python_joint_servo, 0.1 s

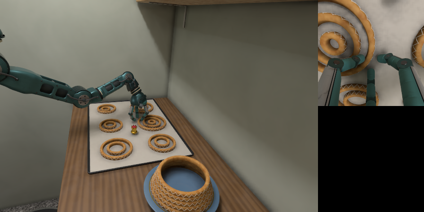R joints 6 52 57 -32 -85 -128, 659 -117 24, 0 0 -100, -47 88 0, 32, tips 0 -25 153, 21 12 152, -21 12 152. Torso joints 612. Base. Camera -3 -859 583, 68 60 -43, 68 -73 7
arm.servo_j([0.100, 0.907, 0.991, -0.567, -1.484, -2.227])
arm.gripper.move(0.032)
arm.move_thumb(0.000, -0.025, 0.153)
arm.move_index(0.021, 0.012, 0.152)
arm.move_middle(-0.021, 0.012, 0.152)
torso.move(0.612)
base.move(0.000, 0.000, 0.000)

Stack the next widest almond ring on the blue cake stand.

arm.servo_j([0.099, 0.900, 0.988, -0.569, -1.471, -2.219])
arm.move_thumb(0.000, -0.025, 0.152)
arm.move_index(0.022, 0.012, 0.152)
